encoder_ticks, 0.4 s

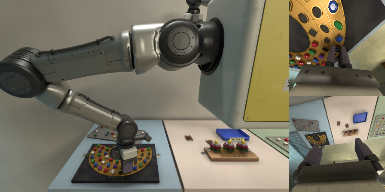R joints 124 4 -99 67 124 -97 63, 525 46 569, 0 0 -100, 0 -100 0, 94. L joints -11 85 -54 137 30 -56 2, 155 373 39, 1 0 -100, -92 -39 0, 13. Torso joints 420. Camera -340 317 456, 97 -2 -25, -2 -100 1
3458,2089,919,2808,3455,940,2761,94,1924,3013,1432,3601,2389,1411,2070,13,420

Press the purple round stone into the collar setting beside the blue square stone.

3458,2089,919,2809,3455,940,2761,94,1923,3004,1431,3593,2386,1411,2072,28,420
